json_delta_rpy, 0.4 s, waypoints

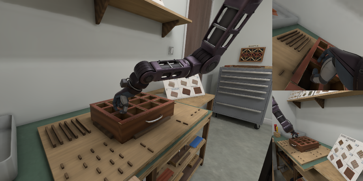R 429 -361 107, 19 10 -98, 45 -89 0, 14, tips 15 21 90, 15 57 92, 5 37 61, -8 34 53, -18 33 47. Base. Camera 473 116 322, -23 -94 -25, -97 24 0

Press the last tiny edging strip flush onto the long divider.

{"arm": {"position": {"x": 0.1, "y": 0.5, "z": -12.0}, "rotation": {"roll": 0.1, "pitch": 0.1, "yaw": 0.0}, "grip": 0.16, "thumb": {"thumb_x": 0.0, "thumb_y": 0.8, "thumb_z": 0.0}, "index": {"index_x": 0.2, "index_y": 0.2, "index_z": -0.1}, "middle": {"middle_x": 0.0, "middle_y": -0.4, "middle_z": 1.8}, "ring": {"ring_x": 0.0, "ring_y": -0.5, "ring_z": 1.4}, "little": {"little_x": 0.6, "little_y": -0.2, "little_z": 1.6}}, "base": {"forward": 0.1, "left": -0.1, "turn_left": 0.0}}
